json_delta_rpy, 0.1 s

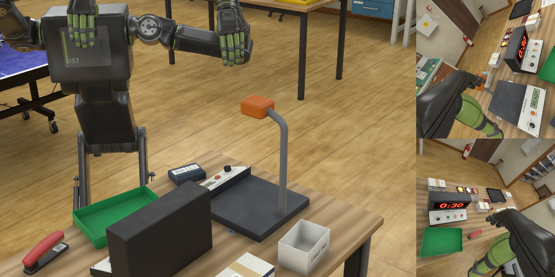R 420 85 1310, 0 0 -100, 100 0 0, 96, tips 15 -12 123, 21 106 124, 4 106 125, -13 107 122, -28 104 102. L 343 465 1213, 0 0 -100, -100 -5 0, 96, tips 15 12 123, 21 -106 124, 4 -106 125, -13 -107 122, -28 -104 102. Camera 1976 365 1748, -90 2 -45, 4 100 -4

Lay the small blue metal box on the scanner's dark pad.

{"right": {"position": {"x": -0.6, "y": 0.0, "z": 0.1}}, "left": {"position": {"x": 0.1, "y": -6.3, "z": -23.0}, "rotation": {"roll": 0.2, "pitch": -0.1, "yaw": 1.3}}}
